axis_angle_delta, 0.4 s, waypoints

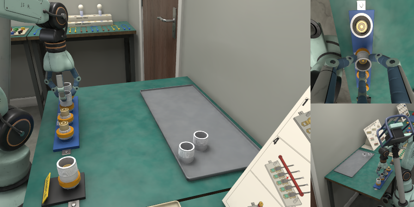R 146 130 78, -1 0 -100, 86 -52 -1, 33, tips 0 -22 146, 23 13 146, -22 13 146. Base. Camera 237 -691 444, 23 86 -46, 97 -26 0

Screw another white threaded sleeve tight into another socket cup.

position: 0.1 0.1 -0.1; rotation: -0.01 0.00 -1.00 51.3; gripper: 1.9; thumb: 0.0 1.0 -0.5; index: -1.6 -0.7 -0.7; middle: 1.4 -0.8 -0.7
base: 0.0 0.0 0.0
